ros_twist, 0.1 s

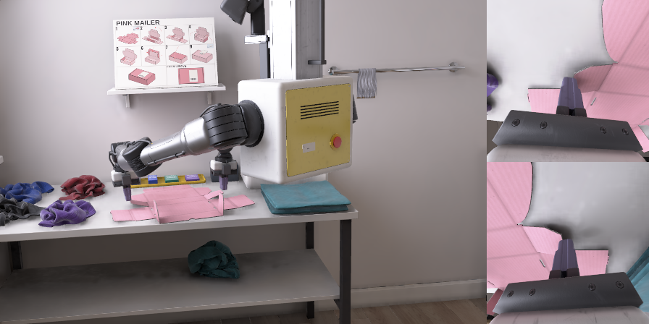R 561 -154 43, 2 4 -100, -37 -93 -5, 0. L 700 192 43, -2 -5 -100, -37 -93 5, 0. Base. Camera -1128 1145 591, 75 -63 -21, -64 -76 -3

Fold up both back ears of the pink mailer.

right_twist: {linear: {x: -0.013, y: -0.022, z: -0.131}, angular: {x: 0.00, y: 0.00, z: 0.00}}
right_gripper: {position: 0.000}
left_twist: {linear: {x: 0.004, y: 0.017, z: -0.126}, angular: {x: 0.00, y: 0.00, z: 0.00}}
left_gripper: {position: 0.000}
cmd_vel: {linear: {x: 0.000, y: 0.000}, angular: {z: 0.00}}
